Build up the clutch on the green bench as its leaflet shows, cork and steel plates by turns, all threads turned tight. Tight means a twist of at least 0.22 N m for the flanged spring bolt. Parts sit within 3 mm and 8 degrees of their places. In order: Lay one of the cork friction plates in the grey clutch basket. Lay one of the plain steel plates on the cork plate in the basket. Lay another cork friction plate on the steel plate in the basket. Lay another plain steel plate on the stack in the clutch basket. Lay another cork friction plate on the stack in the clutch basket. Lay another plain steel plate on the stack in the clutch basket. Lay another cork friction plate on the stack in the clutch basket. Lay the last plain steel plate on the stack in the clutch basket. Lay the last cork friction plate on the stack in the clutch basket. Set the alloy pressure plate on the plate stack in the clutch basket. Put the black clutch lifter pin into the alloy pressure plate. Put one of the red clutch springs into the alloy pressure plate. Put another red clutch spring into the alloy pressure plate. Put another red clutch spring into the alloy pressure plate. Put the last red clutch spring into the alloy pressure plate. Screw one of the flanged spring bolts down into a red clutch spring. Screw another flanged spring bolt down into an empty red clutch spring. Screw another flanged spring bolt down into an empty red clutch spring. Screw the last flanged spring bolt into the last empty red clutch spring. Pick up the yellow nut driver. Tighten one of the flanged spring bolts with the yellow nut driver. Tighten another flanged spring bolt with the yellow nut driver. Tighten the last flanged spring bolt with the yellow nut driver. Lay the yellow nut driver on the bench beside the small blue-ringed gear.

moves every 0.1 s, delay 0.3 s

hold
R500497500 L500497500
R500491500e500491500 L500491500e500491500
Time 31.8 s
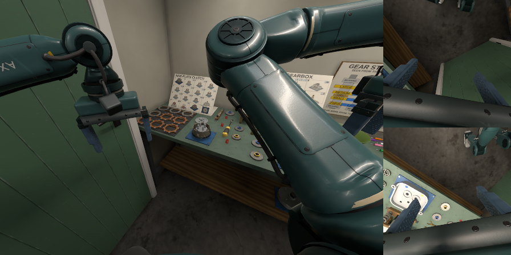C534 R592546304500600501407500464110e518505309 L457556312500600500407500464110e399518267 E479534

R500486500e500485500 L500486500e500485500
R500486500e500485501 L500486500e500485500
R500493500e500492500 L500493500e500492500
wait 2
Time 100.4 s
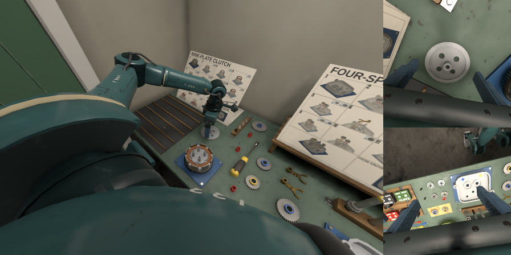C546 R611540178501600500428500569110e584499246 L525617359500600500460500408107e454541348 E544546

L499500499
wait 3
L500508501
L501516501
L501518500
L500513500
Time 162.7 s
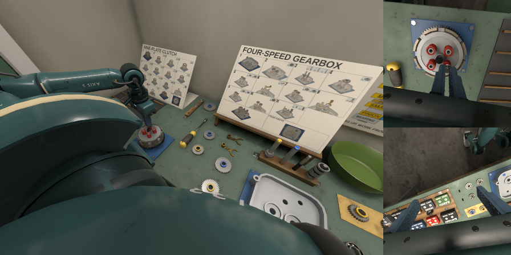C546 R611537178501600500428500569110e583498246 L454599348499600501428499569009e393537304 E544546

L501500499499500499507
L500500500500499500500
hold
L500501500500496500500
L500500500500477500500
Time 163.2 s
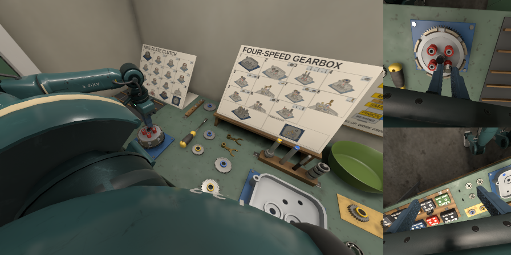C546 R611537178501600500428500569110e583498246 L454599347500600500428500570016e393538304 E544546

L500500500500456500500
L500500500500446500500e499501500
L500500500500444500500
Re501500500 L500500500500443500500e500503499
L500500500500443500500
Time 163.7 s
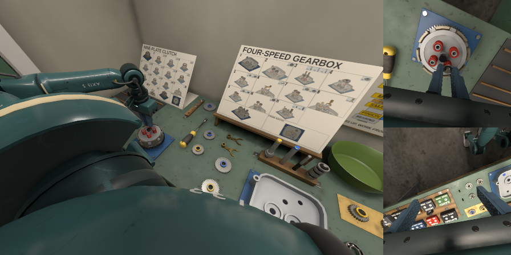C546 R611537178501600500428500569110e583498246 L454599347500600500403500525016e393537304 E544546

L500500500501443500500
L500500500500443500500e500501500
L500500500500443500500
Re501501500 L500500501500443500500e500503499
L500500500501443500500
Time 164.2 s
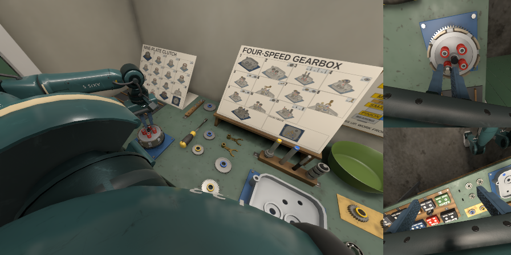C546 R611537178501600500428500569110e584498246 L454599347500600500436500423016e393538304 E544546

L500500500501443500500
Re501500500 L500500499500444500500e500502499
L500500500500443499500
L500500501500443500500
L499500500500443500500e500501499
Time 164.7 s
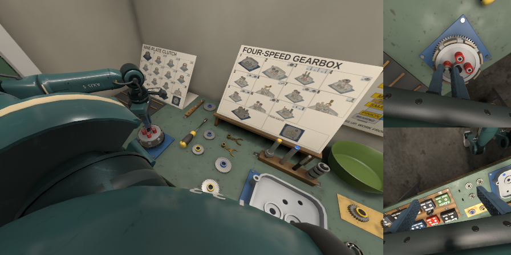C546 R611537178501600500428500569110e584499246 L454599347500600500523500403016e393539304 E544546

L500500500500443500500
L500500500500443500500e500504499
L500500500500444500500
L500500500501444500500
L500500500501443500500e501502500
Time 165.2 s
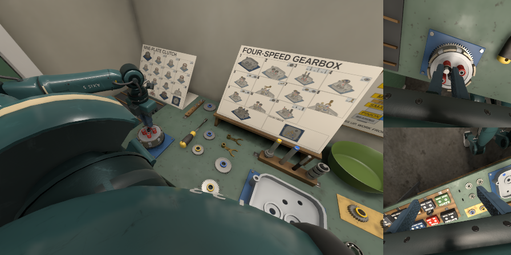C546 R611537178501600500428500569110e584499246 L454600347500600500598500480016e393540304 E544546

L500500500500443500500
L500500500500443500500
L500500500500443500500e501502501
L501500500500443500500
L500500500500443500500
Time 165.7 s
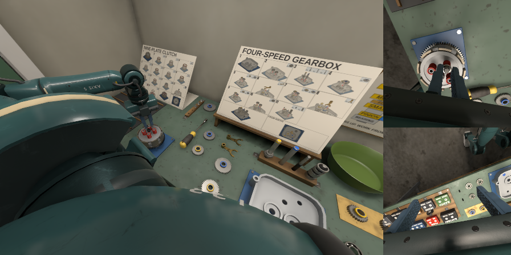C546 R611537178501600500428500569110e584499246 L454600347500600500575500566016e393540304 E544546

L500500500500443500500e500501500
L500500500500447500500
L500500500500466500500
L500500500500487500500
hold
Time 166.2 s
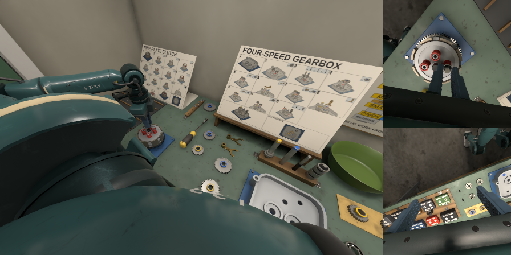C546 R611537178501600500428500569110e584499246 L454599347500600500477500597016e393540304 E544546

L500500500500500500484
hold
hold
hold
L500500500500504500500
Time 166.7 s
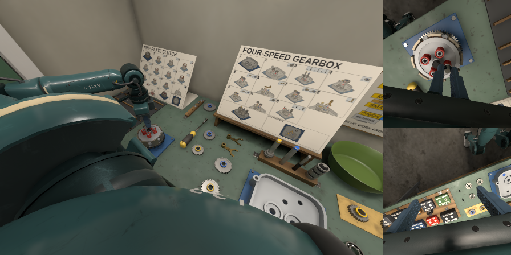C546 R611537178501600500428500569110e584499246 L454599347500600500472500596010e393540304 E544546

L500500500500523500500
L500500500500544500500e500502499
L500500500500555500500
L500500500500557500500
L500500500500557500500e500499500
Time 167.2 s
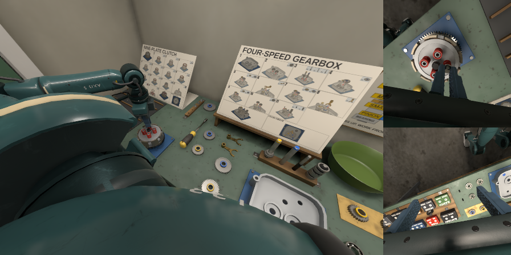C546 R611537178501600500428500569110e584499246 L454600347500600500514500599010e393541304 E544546

L500500501500557500500
L500500501500557500500
L500500501500557500500e500499500
Re498497500 L501500501500557500500
L501500501500557500500e500502500
